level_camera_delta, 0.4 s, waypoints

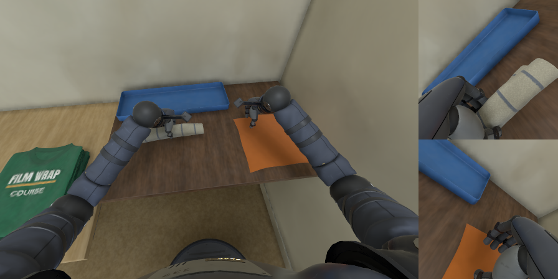R 167 513 481, 0 100 0, -6 0 100, 42, tips 15 18 124, 21 75 126, 4 75 126, -13 76 121, -28 78 110. L -149 525 433, 0 100 0, -3 0 -100, 19, tips 16 -24 125, 21 -59 126, 4 -57 125, -12 -57 122, -28 -54 110. Base. Head -5 53. Camera 605, 0 80 60, 100 0 0

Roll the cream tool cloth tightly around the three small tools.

R500500500t500500500i500500500m500500500r500500500l500500500 L487526541500499500484t499496500i500504499m500501500r500501499l501501500 B500500500
